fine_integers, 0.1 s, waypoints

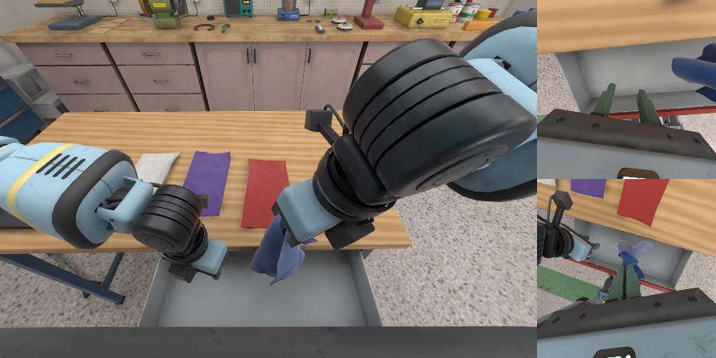R 312 -43 1081, 15 24 -96, 48 -87 -14, 3. L 315 131 901, -1 -1 -100, -30 -95 1, 39. Base. Head 0 49. Camera 170 0 1355, 66 0 -75, 0 -100 0
31239,-4301,108111,-28415,-7078,-3070,255,31465,13109,90070,30974,-4765,-63,3862,0,0,0,-12,8491

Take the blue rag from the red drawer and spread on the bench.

31125,-4293,108070,-28413,-7080,-3069,561,31390,13150,90099,30974,-4764,-63,3862,17,-18,-1,-5,8487
